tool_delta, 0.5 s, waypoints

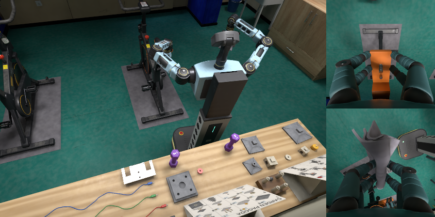R 572 933 1470, 0 100 0, -17 0 -99, 8, tips 19 -11 130, 19 13 132, -19 11 132, -19 -12 130. L 77 1151 1461, -1 100 2, -96 0 -29, 39, tips 19 27 131, 19 -27 130, -19 -27 130, -19 28 131. Base. Camera 1206, 3 78 62, 100 -4 0

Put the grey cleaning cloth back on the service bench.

R499499500500500501493t500510496i500482492m500481491r500515494 L496501498500499500507t500505500i500495500m500495500r500505500 B500500500
